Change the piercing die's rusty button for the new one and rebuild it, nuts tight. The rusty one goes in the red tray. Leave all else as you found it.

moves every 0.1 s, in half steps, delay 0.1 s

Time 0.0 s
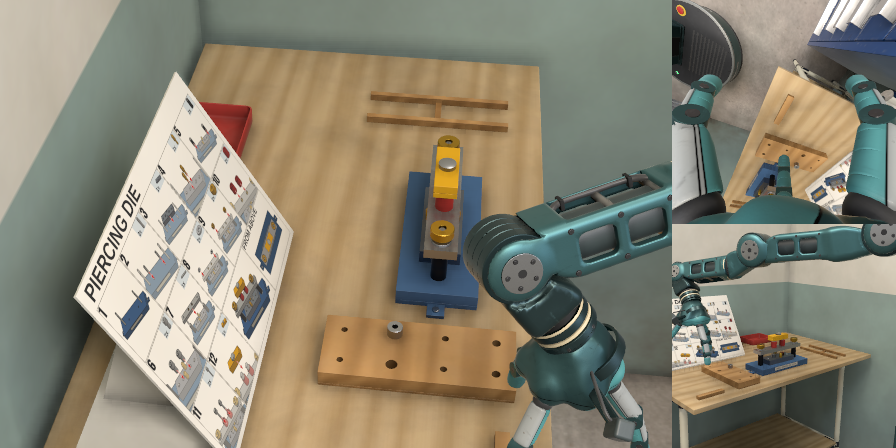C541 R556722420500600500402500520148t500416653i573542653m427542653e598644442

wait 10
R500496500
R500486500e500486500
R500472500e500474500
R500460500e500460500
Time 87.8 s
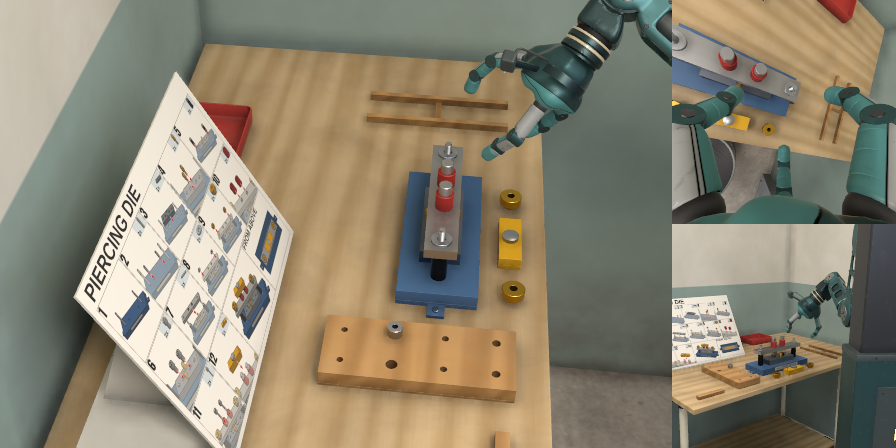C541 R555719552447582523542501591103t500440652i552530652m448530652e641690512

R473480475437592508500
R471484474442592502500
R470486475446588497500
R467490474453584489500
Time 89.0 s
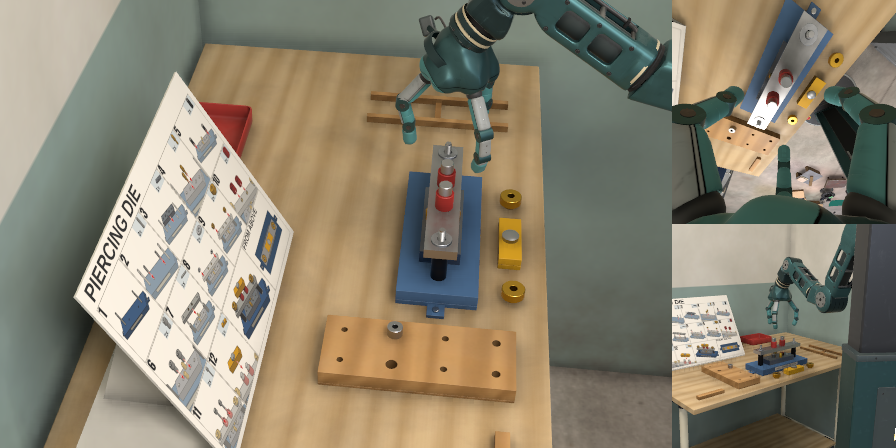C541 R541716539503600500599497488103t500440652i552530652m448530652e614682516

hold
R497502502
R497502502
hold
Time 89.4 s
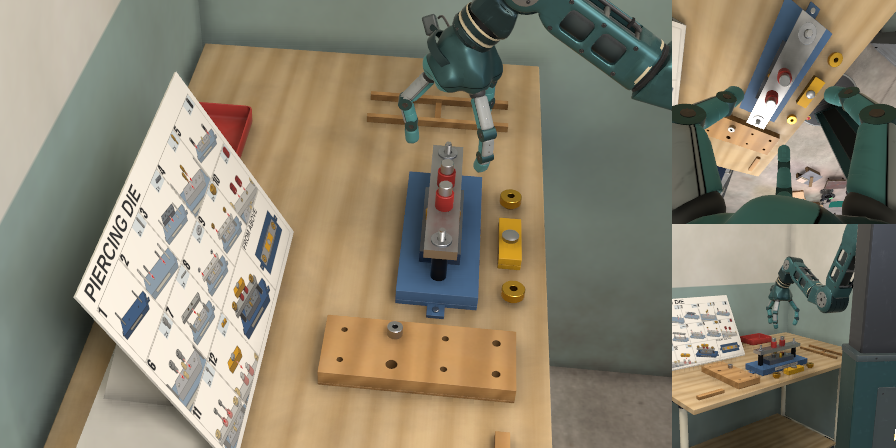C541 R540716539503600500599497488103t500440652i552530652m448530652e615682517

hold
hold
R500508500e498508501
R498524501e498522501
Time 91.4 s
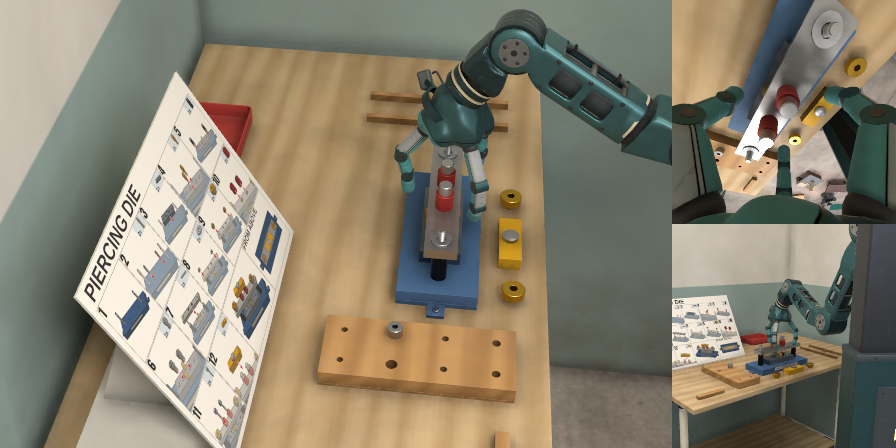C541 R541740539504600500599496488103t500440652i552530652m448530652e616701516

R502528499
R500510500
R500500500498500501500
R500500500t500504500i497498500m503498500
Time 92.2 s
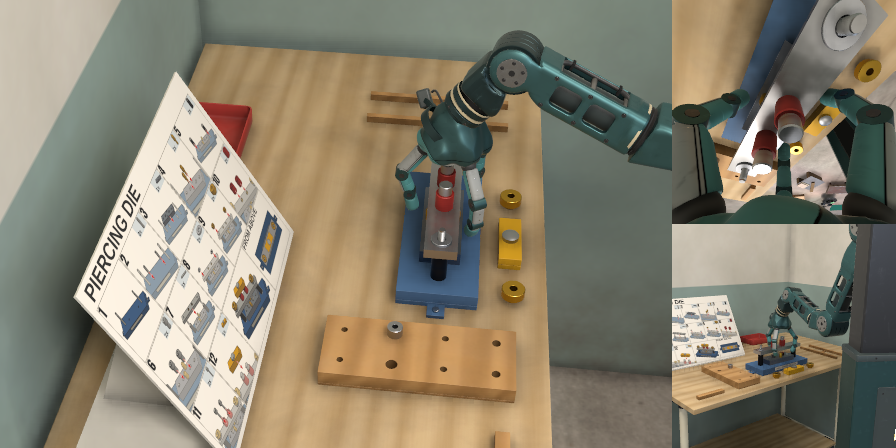C541 R541745539503600499599497488084t500451652i544525652m456525652e617702516

Rt500510500i490494500m510494500
Rt500512500i490494500m510494500
Rt500512500i490494500m510494500
Rt500509500i490494500m510494500
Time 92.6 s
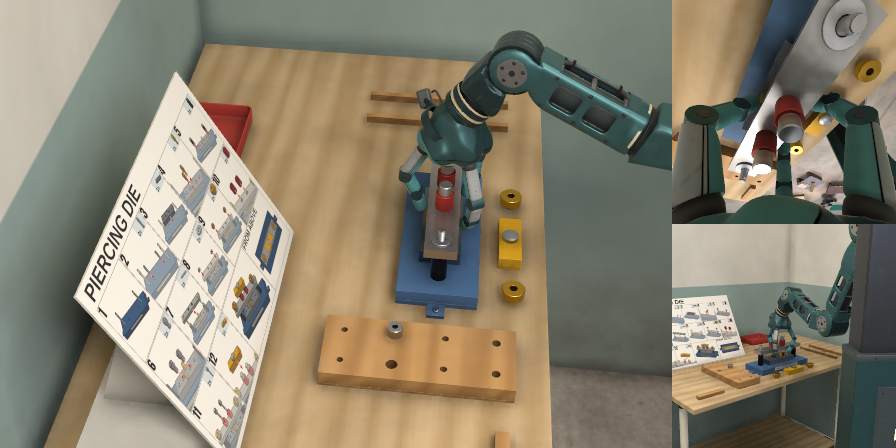C541 R541745539503600499599497488056t500463653i531518653m469518653e617702516

Rt500499500i489494500m511494500
Ri499500499m512493499
Rt500506498i497498498m503498498
Rt500511498i494496497m505497497
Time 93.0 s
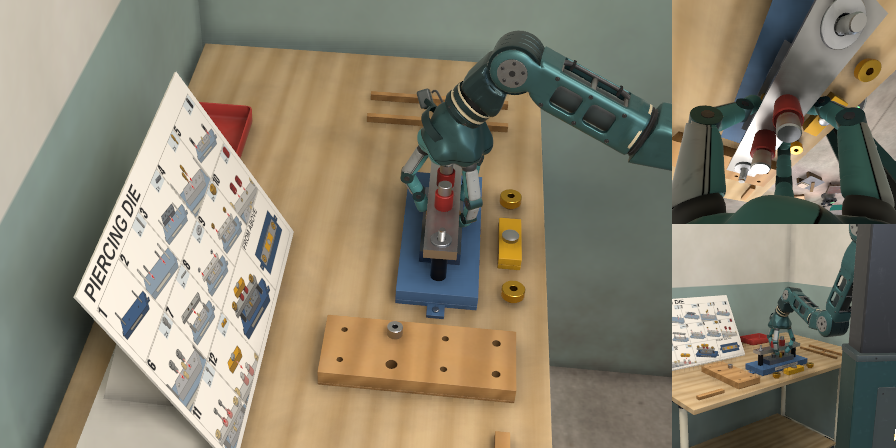C541 R541745539503600499599497488050t500460653i527516653m475514654e617702516

Rt500514497i489494496m509495495
hold
hold
R498494501501500504500
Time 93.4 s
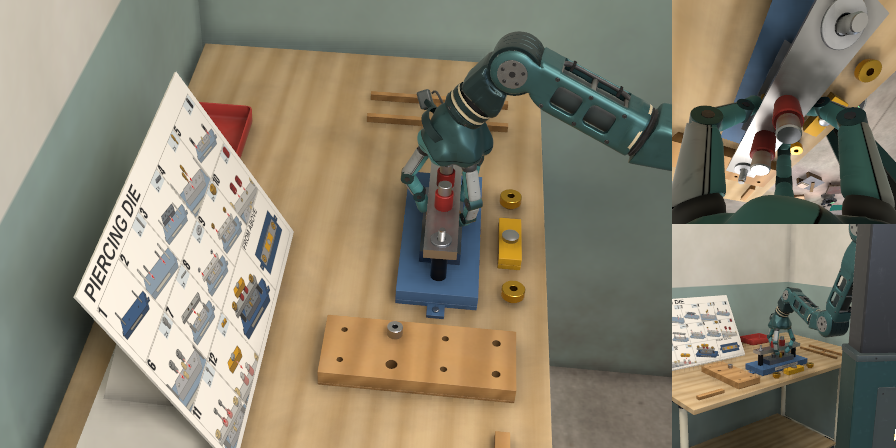C541 R541745539503600499599497488047t500463653i525515652m475515652e617702516

R500492500502500506500
R500486500500500507500
R498482501500500507500
R500476500500500507500
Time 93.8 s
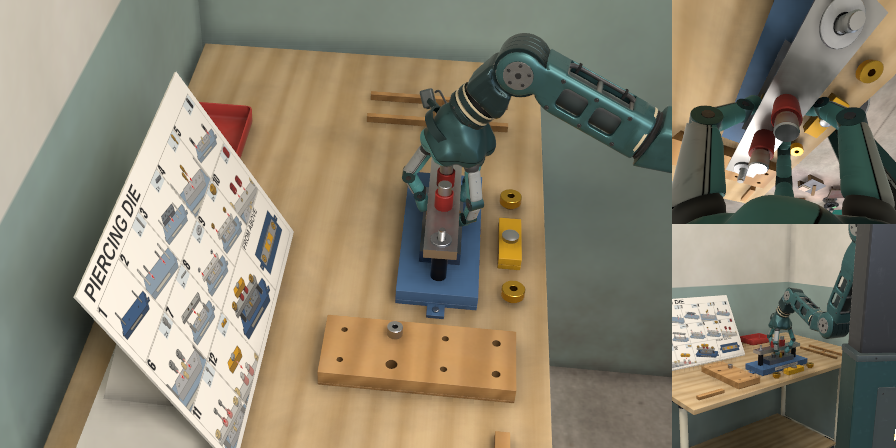C541 R541745539499600499599501489047t500462653i525515652m475514652e619703515

R503468500
R502462499
R500458500
R500448500
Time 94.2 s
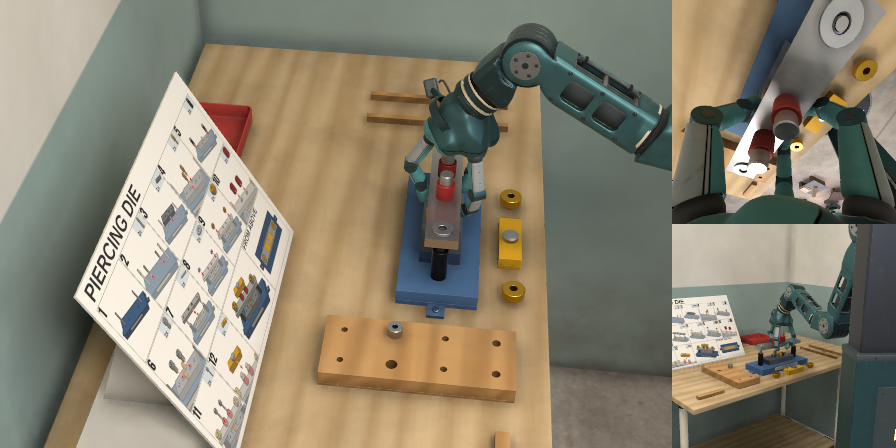C541 R541738539498600499599502488047t500462653i525514652m475514652e619703515

R501446502
R501462502
R503482500
hold
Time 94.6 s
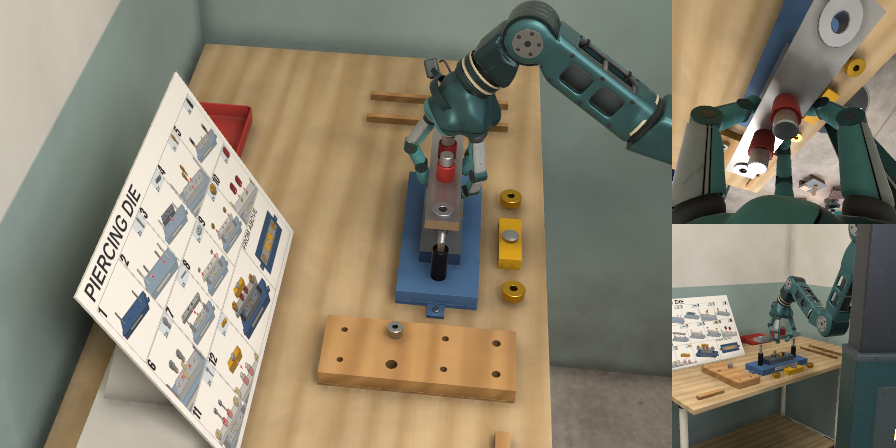C541 R541733539498600499599502489047t500462653i525514652m476514652e617702516

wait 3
R503490498
R505490497
hold
hold
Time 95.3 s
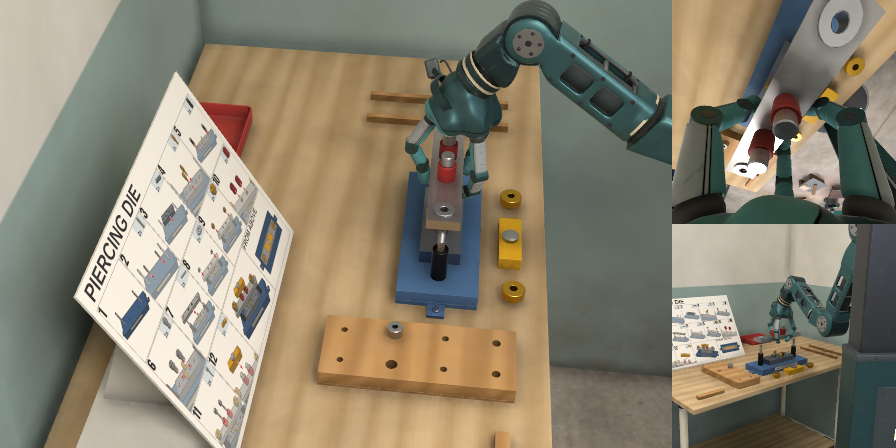C541 R541733539498600499599502489047t500462654i525514652m476514652e617702516

hold
R513480532
R527470565
R535470590
R539482593501500502500
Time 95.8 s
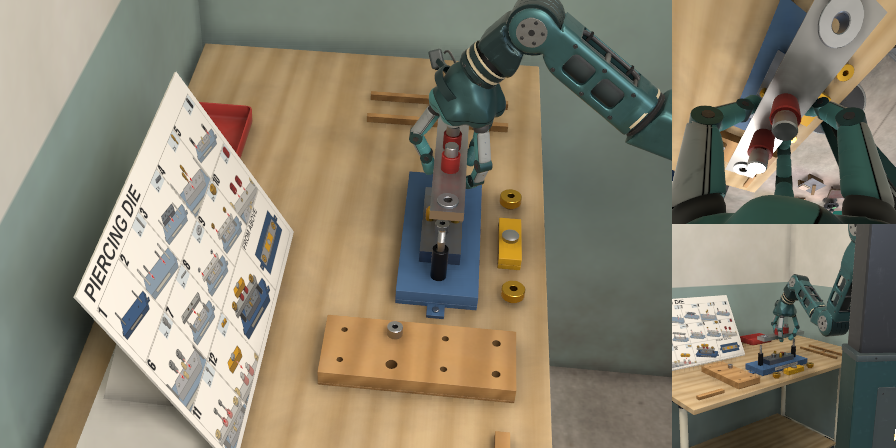C541 R544731547498600499599502489047t500461654i525514652m476514652e618701521

R539488595503500500500
R537492594
R536496595
R537500594
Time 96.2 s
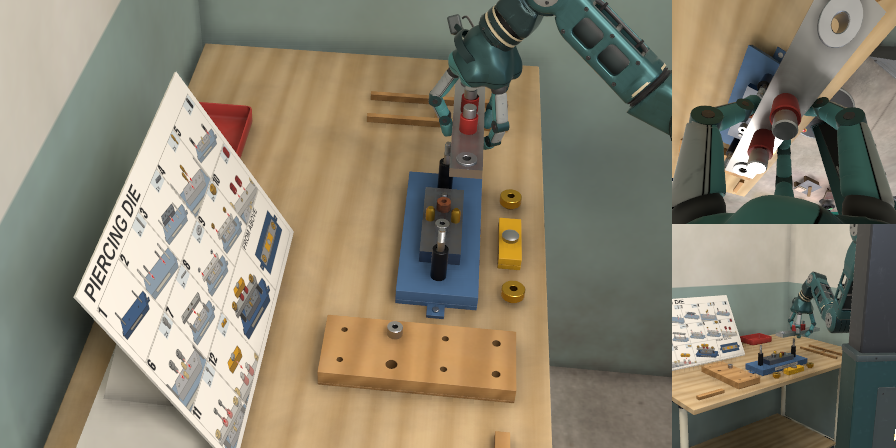C541 R552730567498600500599502489047t500461654i524514652m476514652e619699530

R537504594
R537506594
R536510592
R537514589
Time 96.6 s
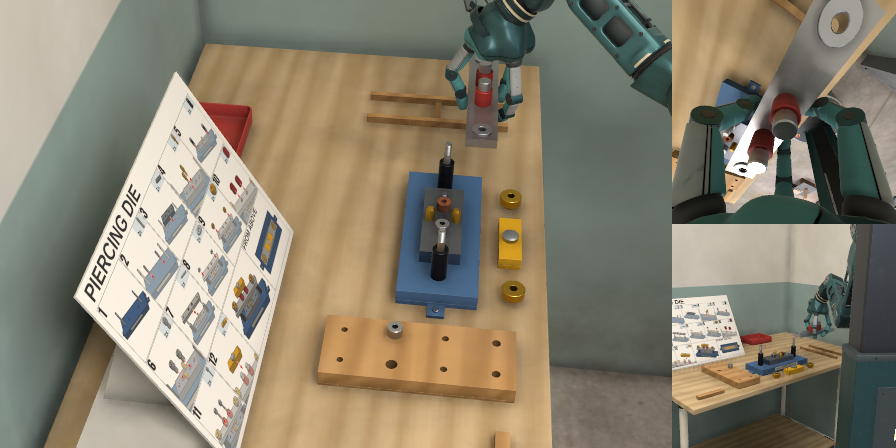C541 R559733587498600500599502489046t500461654i525514652m476514652e620696539

R536520588503500500500
R534528586
R531538581
R531548574
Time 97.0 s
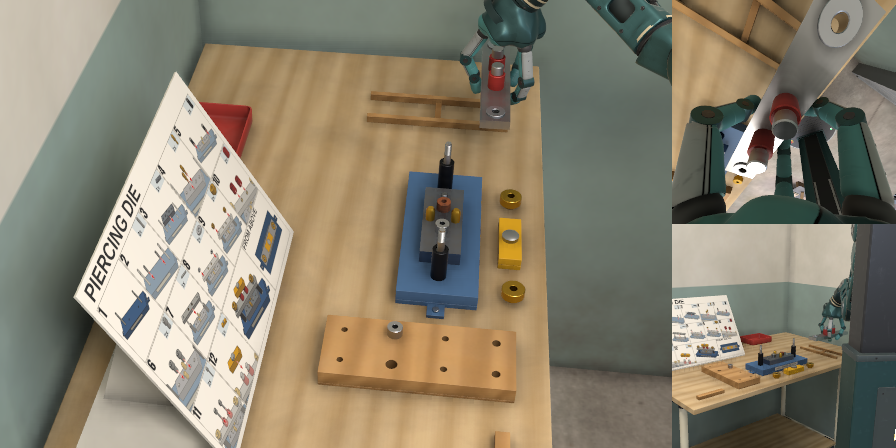C541 R567742608499600500599501489046t500461654i524514652m476514652e622690550

R523558553
R514560534
R505538514
R501508504
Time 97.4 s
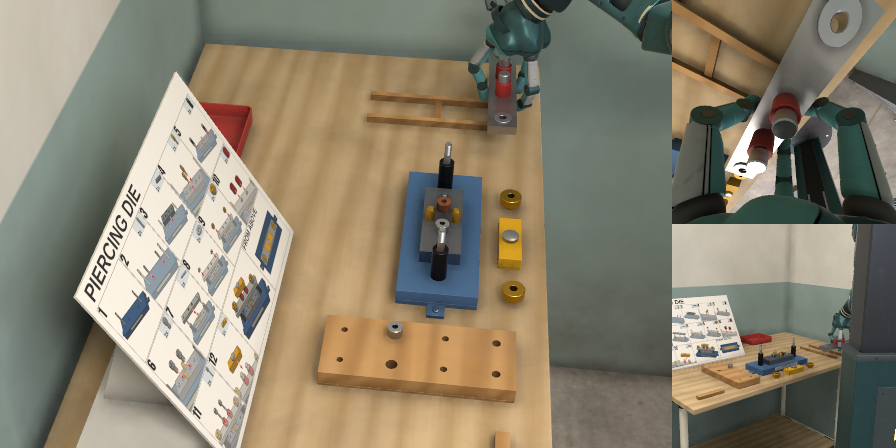C541 R571754616499600500599501489046t500461654i524514652m476514652e621684557

hold
hold
hold
hold
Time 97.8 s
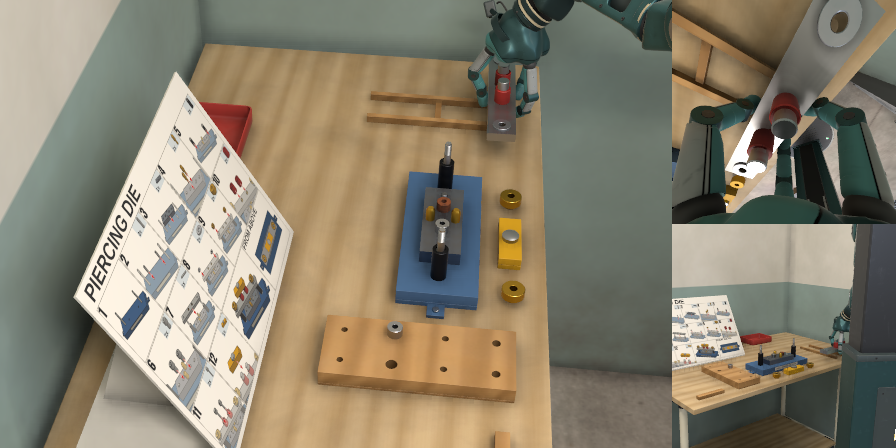C541 R571754616498600501599502489046t500461654i524514652m476514652e621684557

hold
R499504498501498502500
R497516500502498503500
R497520500
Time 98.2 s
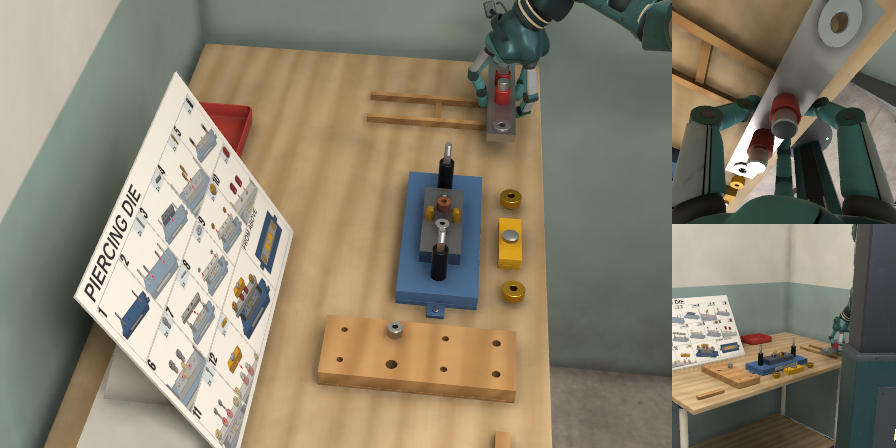C541 R570756616498600501599502489046t500461654i524514652m476514652e621683558

R498518501i493496497m506496497
R500510500t500505498i501500499m498501499
R502500499t500490499i516509501m483510501
Rt500480499i526515501m473515501
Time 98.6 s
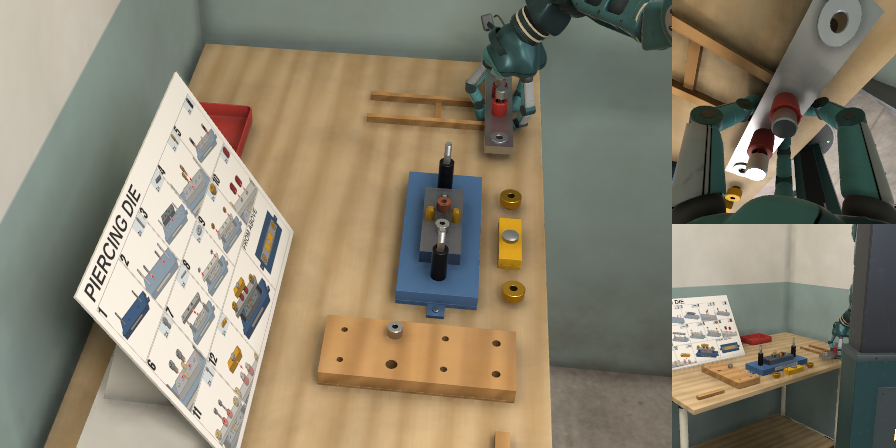C541 R570761616498600502599503490049t500460654i526515652m475514651e620681559

Rt500480499i526515500m474515500
Rt500488499i516509499m484509499
R502504499i506504499m494504499
Rm499501500
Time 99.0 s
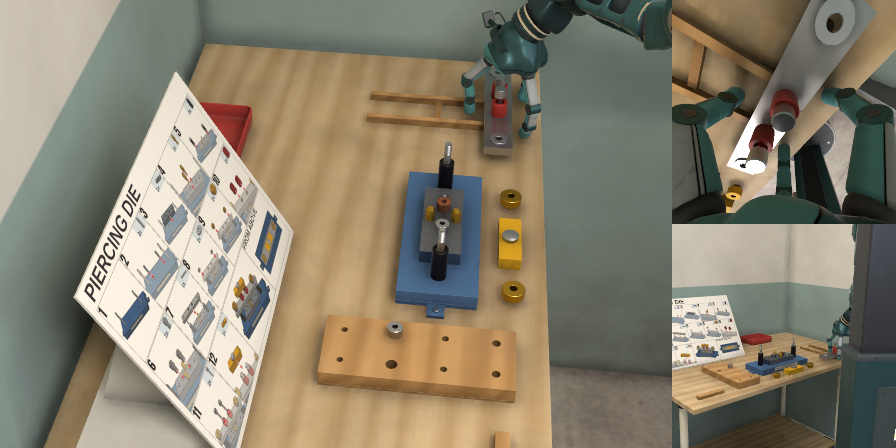C541 R570759616497600502599503490104t500440652i552530652m448530652e620682559

hold
R502494499
R500464500
R498432497503498500500
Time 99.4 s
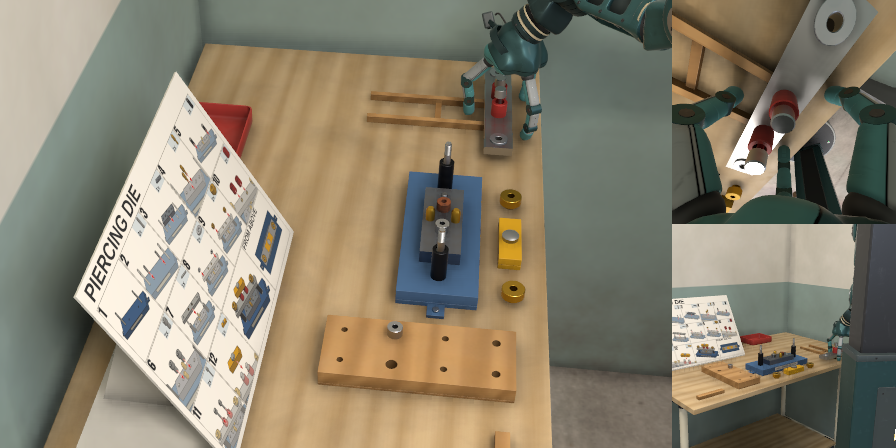C541 R570759616497600502599503490104t500440652i552530652m448530652e621683558

R493408480507488503500
R485402459509472506500t500504500i497498500m503498500
R475410434512454506500t500509500i492496500m508496500
R464426412512440503500t500512500i489494500m511494500
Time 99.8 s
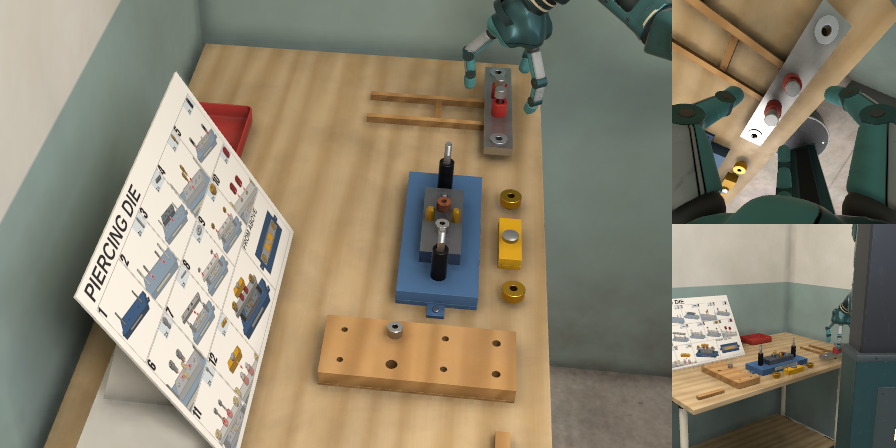C541 R568740611493600507600507503101t500442652i551529652m449529652e623690550

R456444397513434501500i489494500m511494500
R451456390510430500500t500507500i489494500m511494500
R450472386509428499500t500509500i490494500m510494500
R448482382509428499500t500511500i490494500m510494500
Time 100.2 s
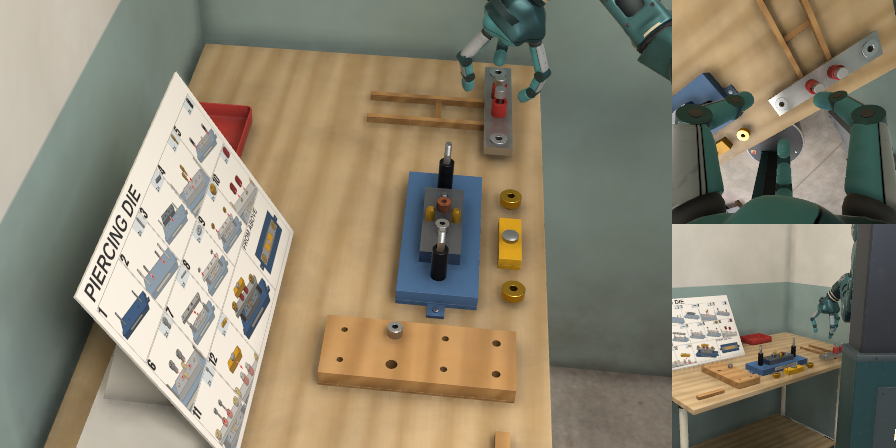C541 R559729591487598512587505548073t500454652i538522652m462522652e620694542

R447494381509428499500t500511500i490494500m510494500
R448504382509430499500t500511500i490494500m510494500
R449516384506430498500t500511500i490494500m510494500
R450528388505432497500t500511500i496497500m504498500
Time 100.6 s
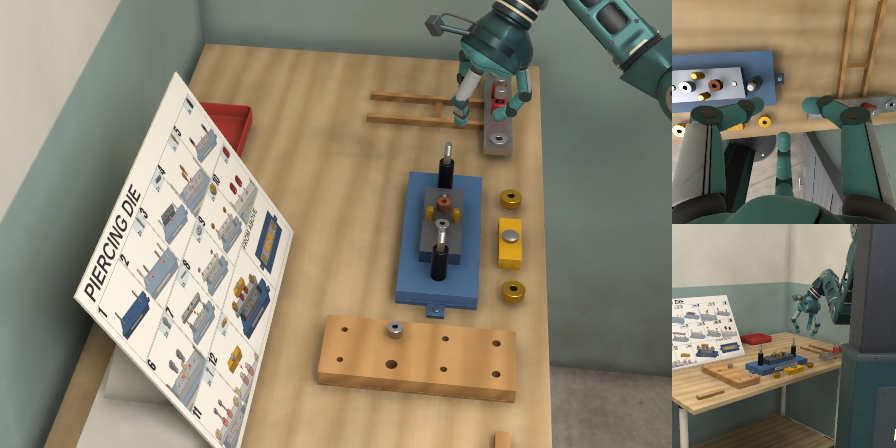C541 R548728566482598512553499585045t500468652i526515653m474515652e614695534

R455546399503436493500t500504500i496497500m504498500
R463560418498448487500t500501500i499500500m501500500
R474556450491468474500t500505498i491495497m509495497
R485540479487488468500t500502500i498499500m502499500
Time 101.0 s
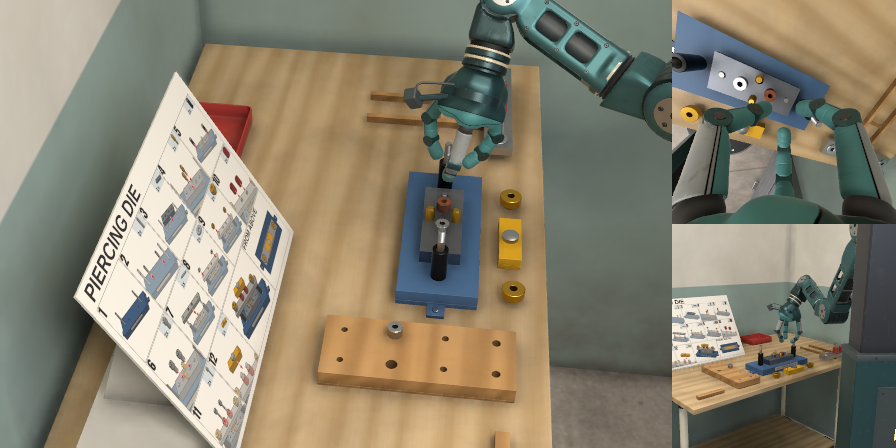C541 R540738547486599506514496599033t500475652i521512652m479512652e605691529

R493518497490498475500t500504499i494497498m505497498
R500506500t500510496i488493494m512493494
Rt500499501i502501501m498501501
hold
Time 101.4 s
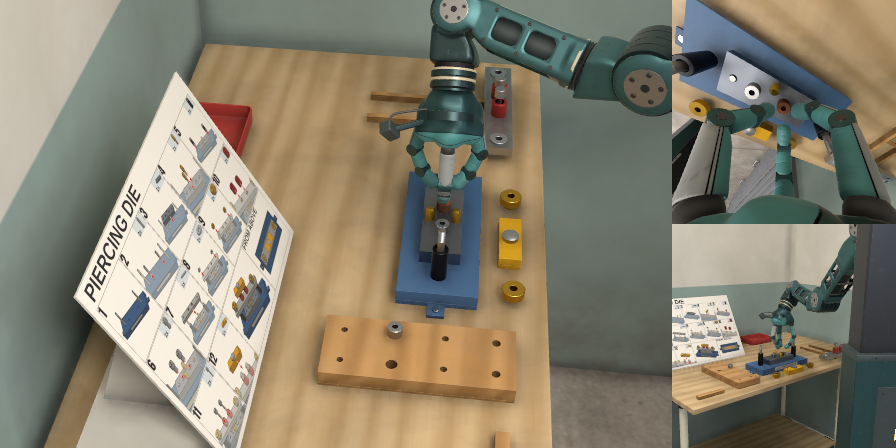C541 R539742546500600500511500599013t500483650i511507649m488507649e599685532

R500500500t500494503
R501514502
R503526500500502500500
R503534500
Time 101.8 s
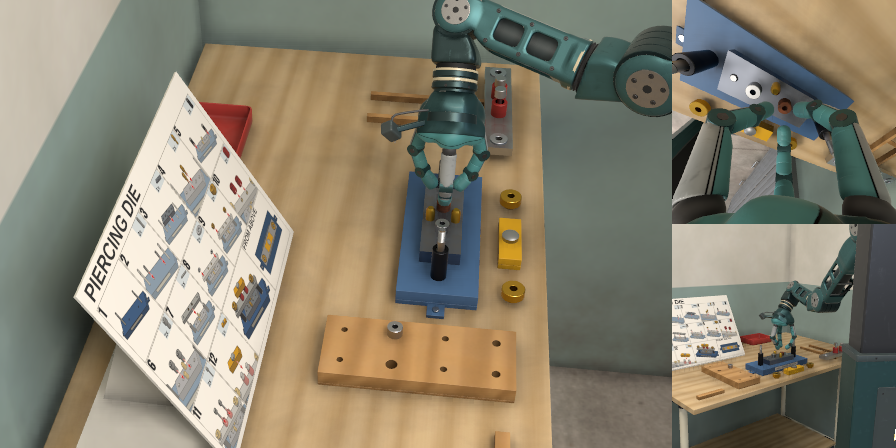C541 R539744546500600500511500599028t500477653i519511652m481511652e599686532

R502530499
R500518500501500502500
R500506500
R500502500
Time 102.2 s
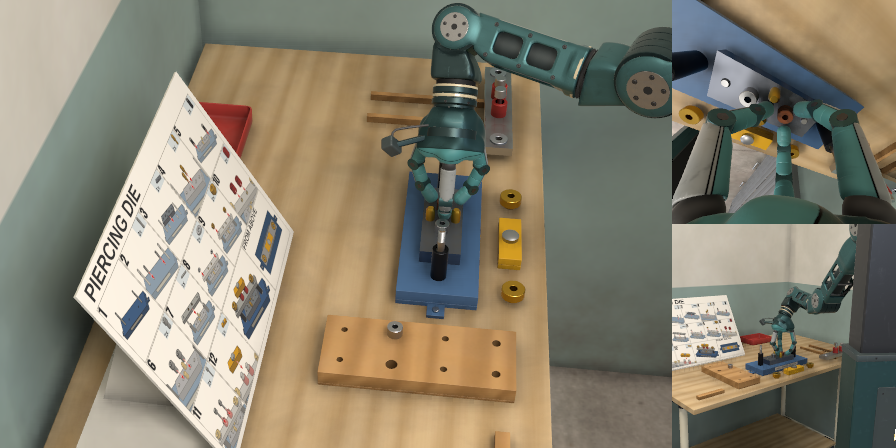C541 R539749546500600500512500599029t500477653i519511652m481511652e600686531

Rt500503500i498499500m502499500
Rt500505500i496498500m504498500
Rt500505500
Rt500505500i496498500m504498500
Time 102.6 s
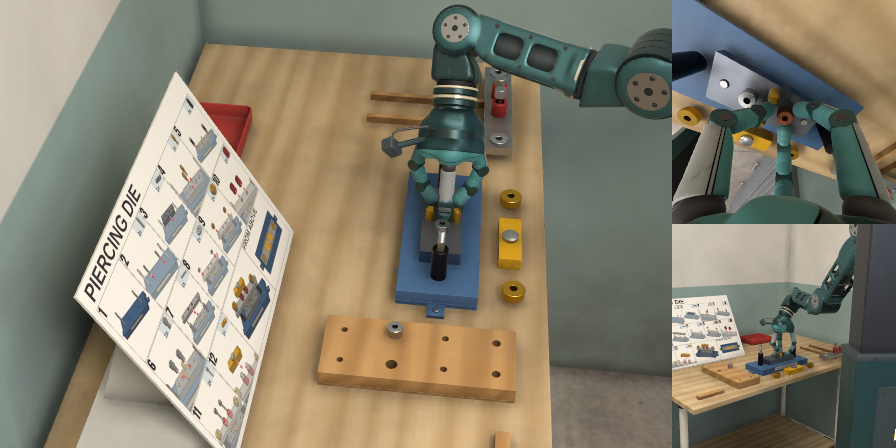C541 R539749546499600500512500599023t500481653i517510652m483510652e600686531

Rt500505500i496497500m504498500
Rt500505500i499500500m504498500
Rt500500499m504497500
Rt500505498i494496497m505497498
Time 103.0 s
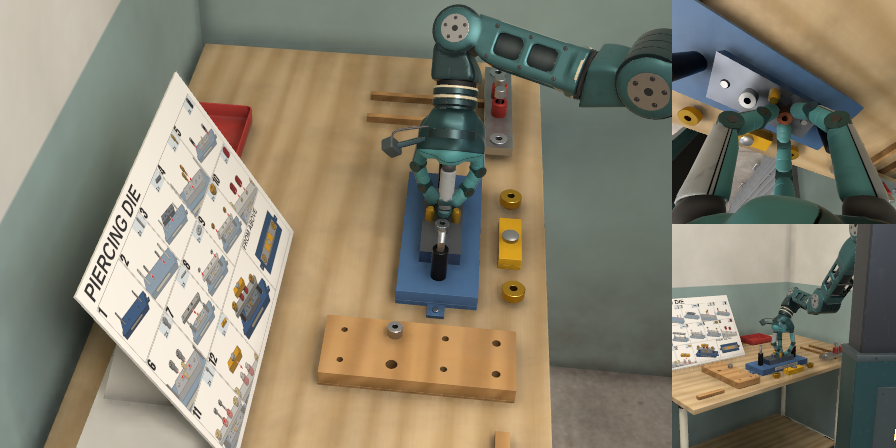C541 R539749545499600500512500599017t500484653i516509653m486508653e600686531

Rt500508496i488493494m509495495
Rt500509496m509495494
hold
hold
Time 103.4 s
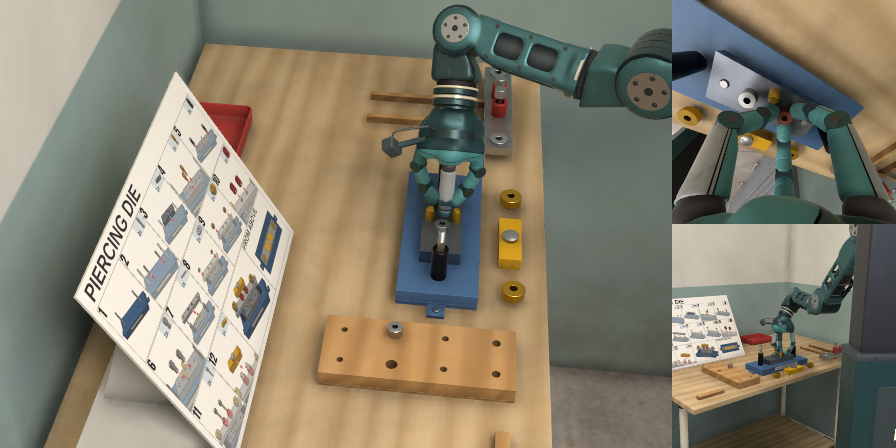C541 R539749546499600500512500599015t500485653i515509653m487507652e600686531

hold
hold
R498500501
hold
hold
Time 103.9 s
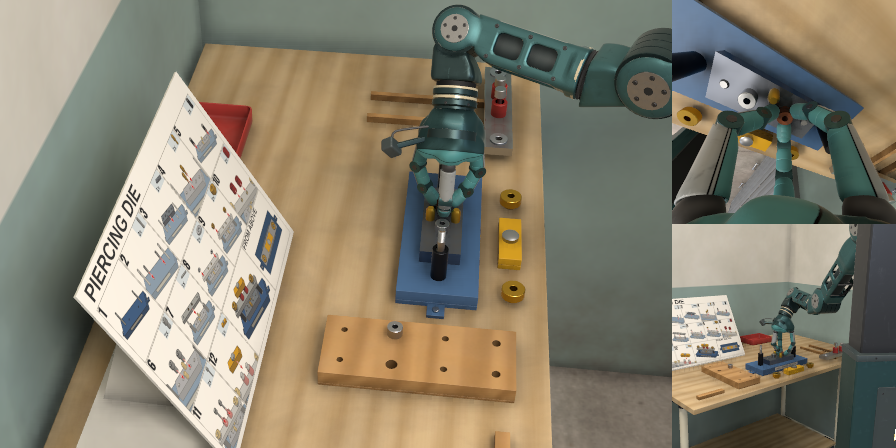C541 R539749546499600500512500599015t500485653i515509653m487507652e599686532

hold
R500494500
R500486500
R500478500
R500474500
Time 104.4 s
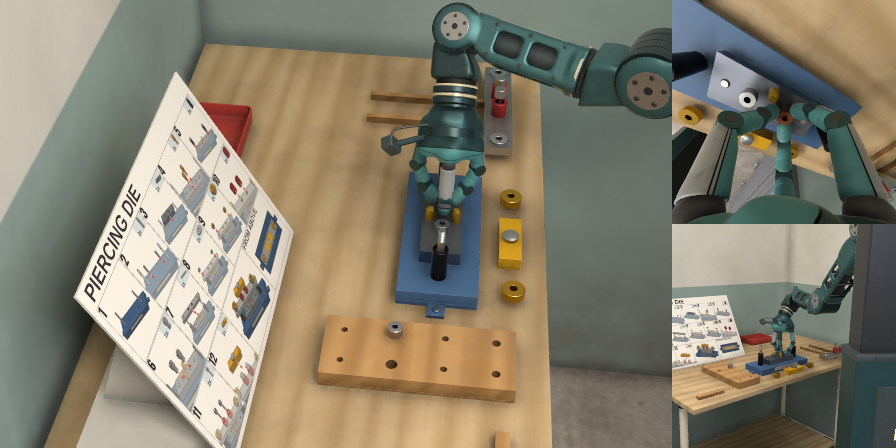C541 R539747546499600500512500599015t500485653i515509653m487507652e600686531

R502468499
R500466500
R500476500
hold
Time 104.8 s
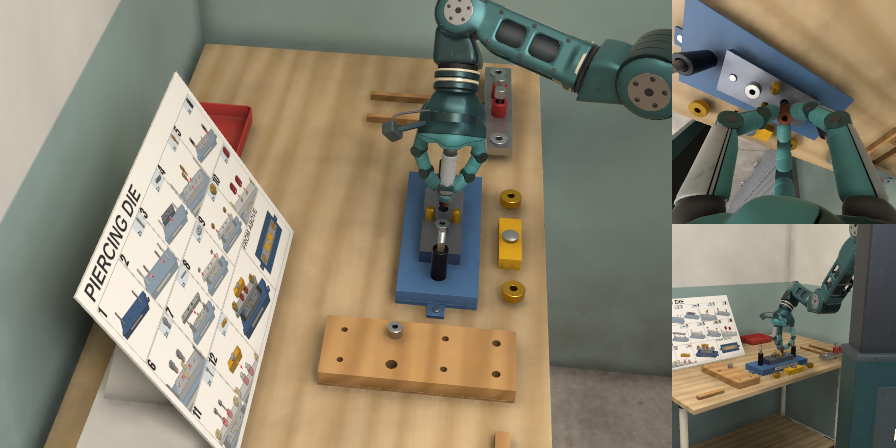C541 R539741546499600501512500599015t500485653i515509653m487507652e600686531

hold
hold
R482492506502538513500
R462486512503578528500
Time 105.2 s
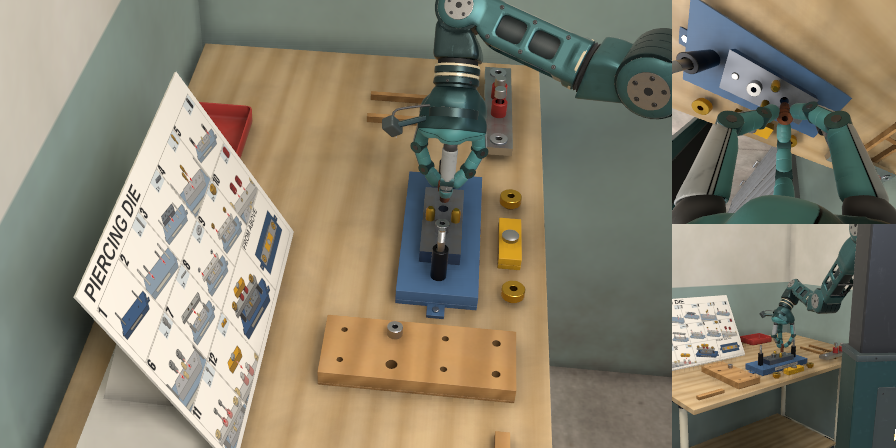C541 R537740546496600501521499598015t500485653i515509653m487507652e601688531

R447488516500598534500t500509496i489492494
R432490519495600538500t500510495i488491493m510495495
R419496521489600540500t500511495i486491492m512494494
R410500525484600543500i486490492
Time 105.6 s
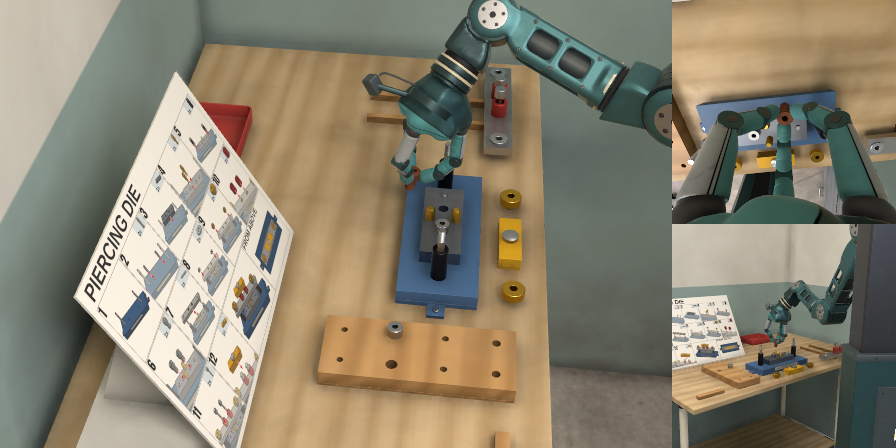C541 R524738550475596508578515561015t500485652i515509652m487507652e609695526

R400506529478596545500i486490492
R394512531477586543500i486490492
R405520529485556530500i486490492
R424526520i486490492
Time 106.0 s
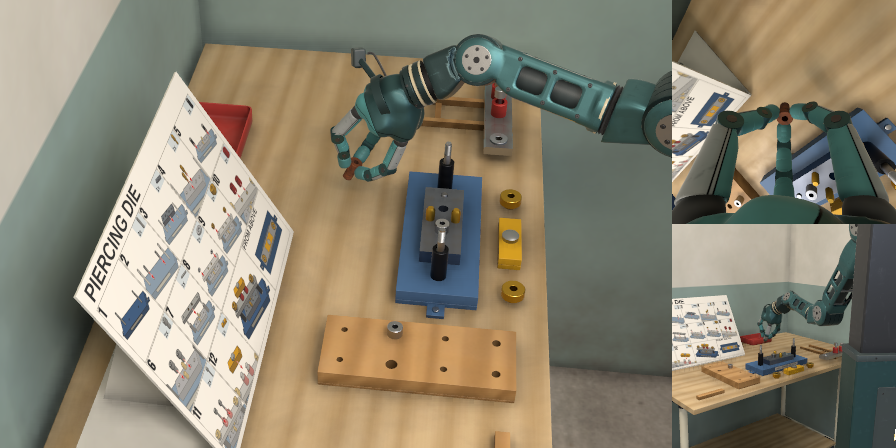C541 R503740556457589514590543507015t500485652i515508652m487507652e604693523

R458518513501506504500i486490492
Ri486490492
R500500500t500510495i488491493m510495494
Rt500508496i490492494m508496496
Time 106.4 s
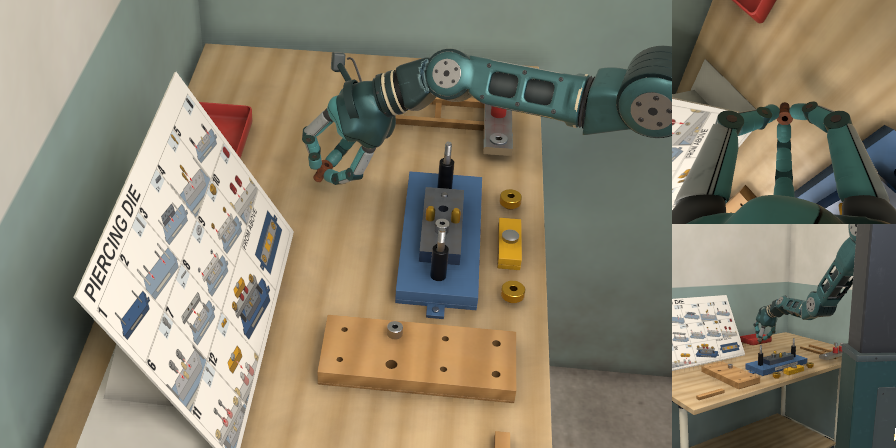C541 R497743558456588516590544504015t500485652i515508652m487507652e599689525

Ri490492494m508496496
Ri490492494m508496496
Ri490492494m508496496 B507500500
Ri490492494m508496496 B519500500
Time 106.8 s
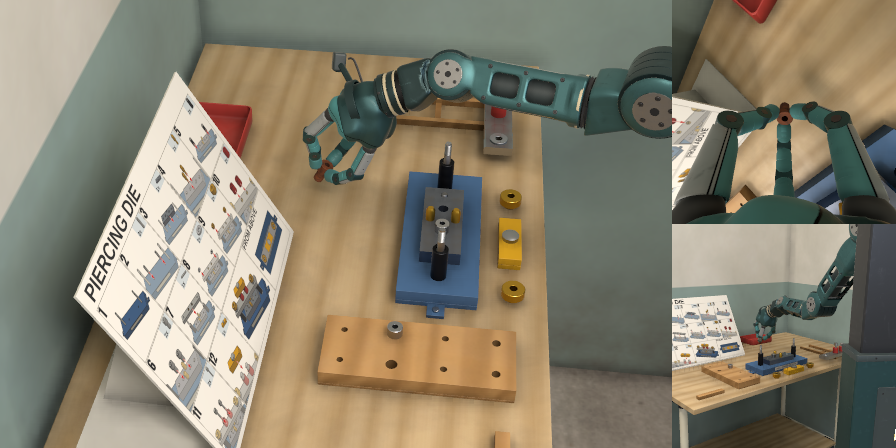C541 R497742558456588516590544504015t500485652i515508652m487508652e599689525

Ri490492494m508496496 B533500500
Ri490492494m508496496 B545500500
Ri490492494m508496496 B555500500
Ri490492494m508496496 B562500499
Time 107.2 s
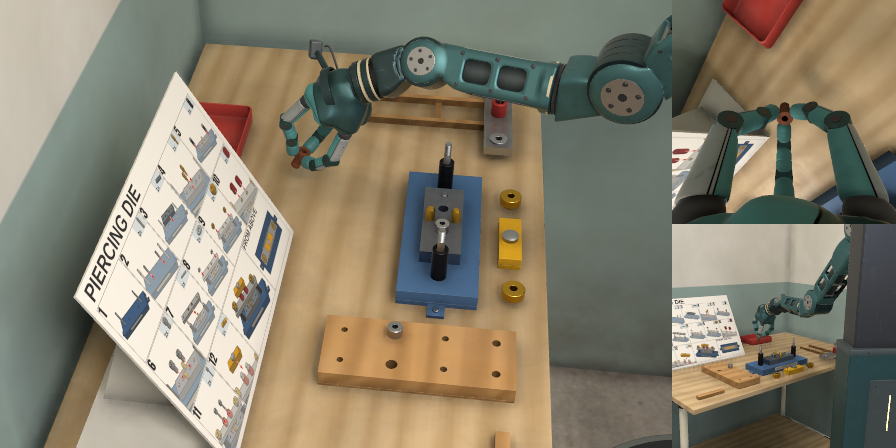C541 R481743571456588516590544504015t500485652i515508652m487508652e586689536

Ri490492494m508496496 B565500499
Ri490492494m508496496 B565500500
Ri490492494m508496496 B562500500
Ri490492494m508496496 B556500500
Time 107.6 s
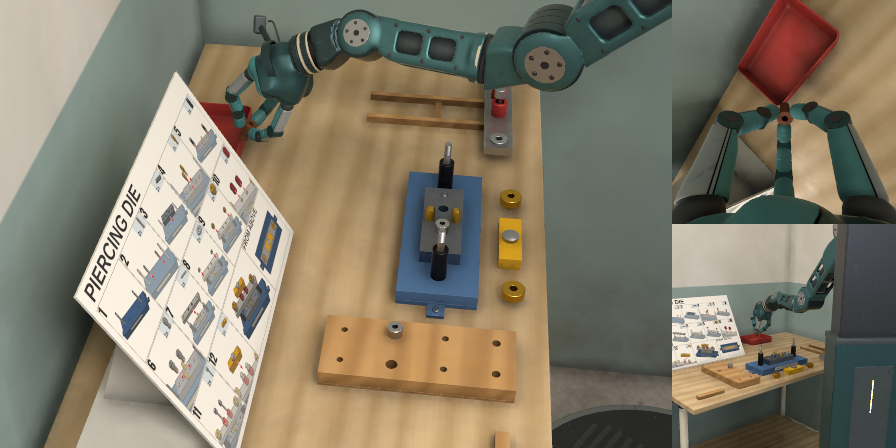C541 R464743587456588516590544504015t500485652i515508652m487508652e565689554

Ri490492494m508496496 B547500500
Ri490492494m508496496 B536500501
Ri490492494m508496496 B522500500
Ri490492494m508496496
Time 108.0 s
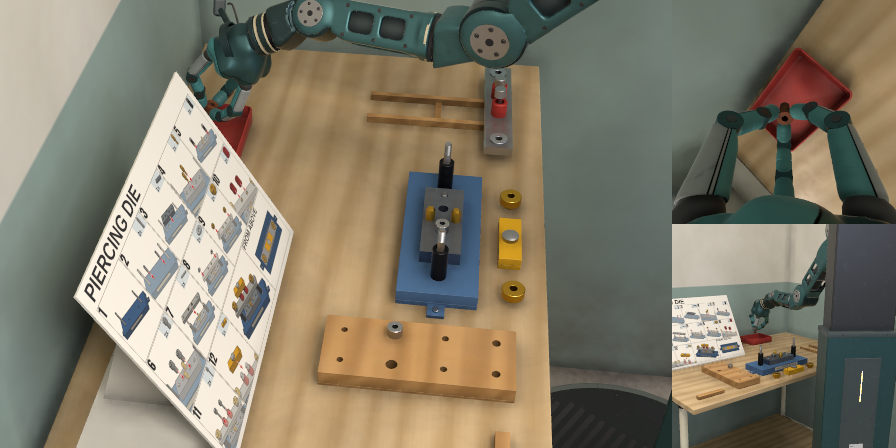C541 R451743598456588515590544504015t500485652i515508652m487508652e553688564

Ri490492494m508496496
R507494495501500502500i490492494m508496496
Ri490492494m508497496
Ri490492494m508497496
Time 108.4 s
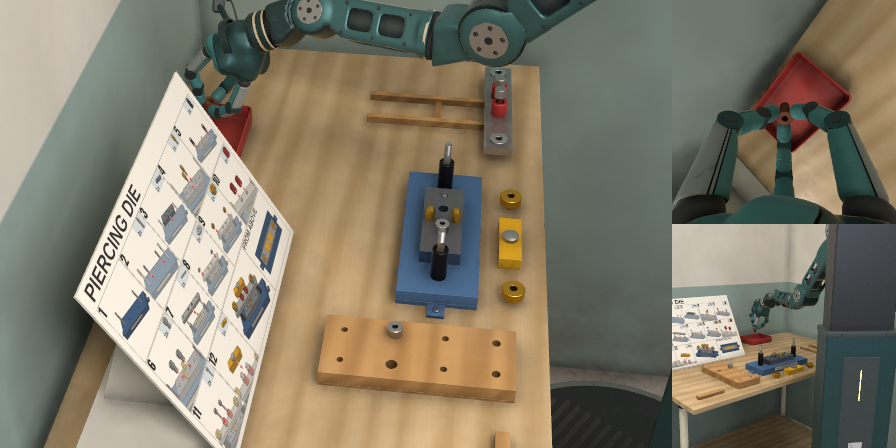C541 R452742597455588516589545504015t500485652i515508652m487508652e554689564

Ri490492494m508497496
Ri490491494m508496496
Ri490491494m508496496
Ri490491494m508497496
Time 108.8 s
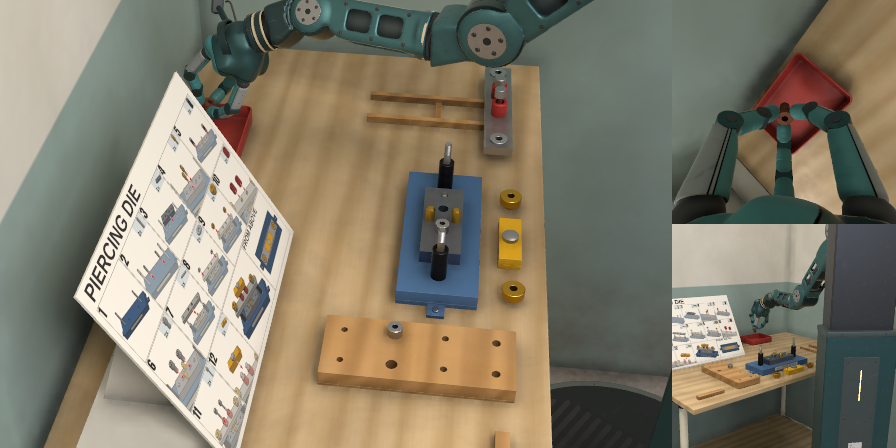C541 R452743597455588516589544504015t500485652i515508652m487508652e554689564

Ri490491494m508497496
Ri490491494m508497496
R498520501i490491494
R501548502i490491494
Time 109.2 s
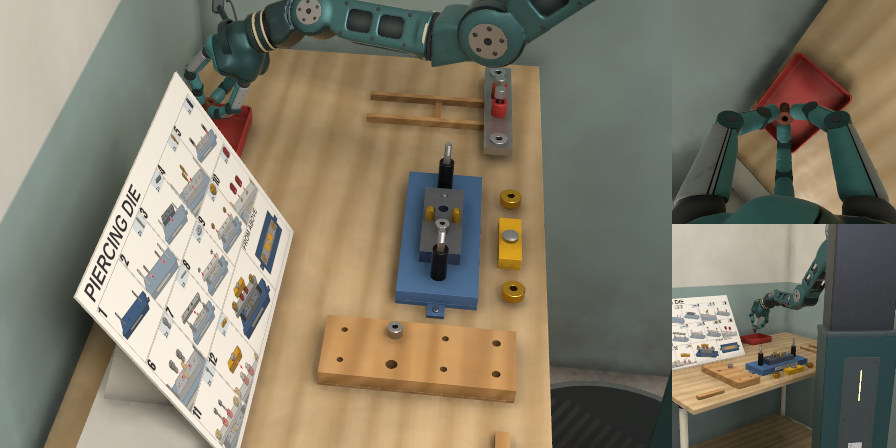C541 R452744597455588516589544504015t500485652i515508652m487508652e553688564

R502558503i490491494
R502550503i490492495m507497497
R501530502500500500500t500504499i495496498m503498499
R501514502t500499500i501500500m499500500
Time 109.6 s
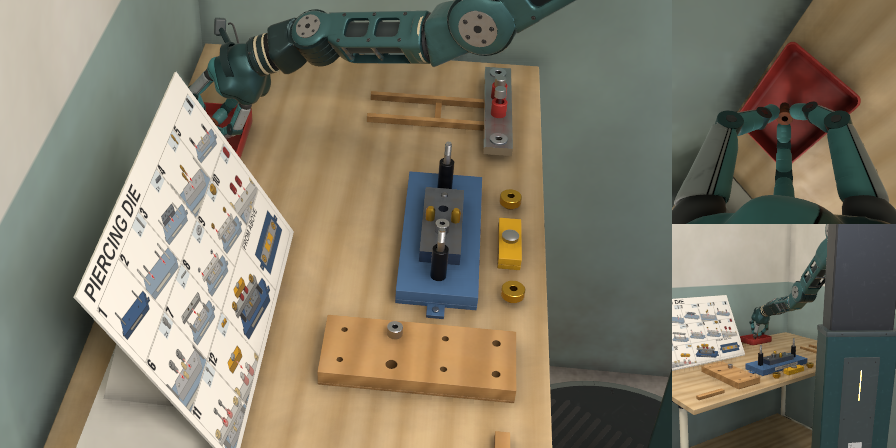C541 R452754598456588516590544504016t500485653i515509653m487508652e550684566

R501502502500498500500
R500500500t500499499i501501499m499501499
Rt500498500i501501500m498501500
Rt500497500i503502500m497502500
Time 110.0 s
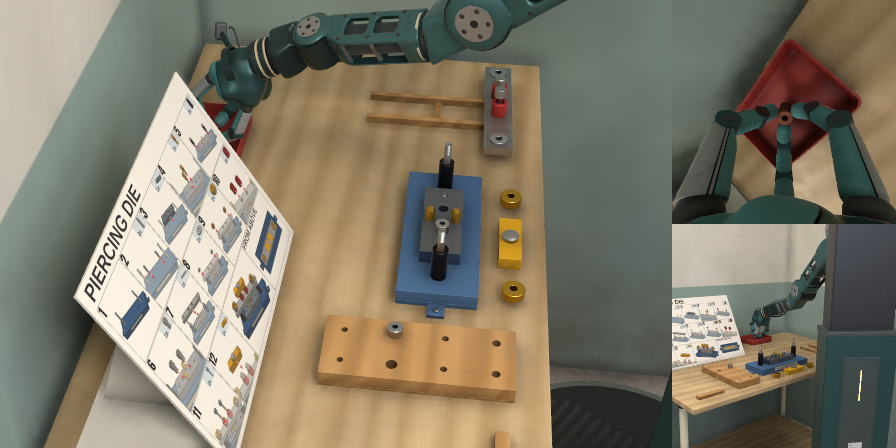C541 R452755598456588515590544505020t500482652i517510652m485509652e549684567

Rt500494500i504502500m495503500
hold
hold
Rm499501501
